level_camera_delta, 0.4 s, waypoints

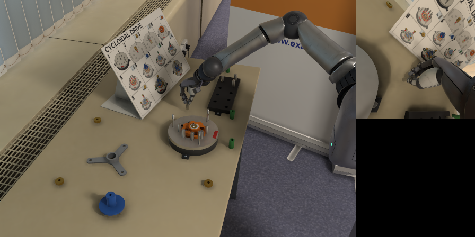R 34 847 1207, 0 100 0, -76 0 65, 4, tips 13 31 105, 20 46 106, 5 49 106, -8 35 49. Base. Camera 903, 0 61 79, 100 0 0

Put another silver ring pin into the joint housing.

R525444446500458500496t501508497i499496499m500494497r500501499 B500500500
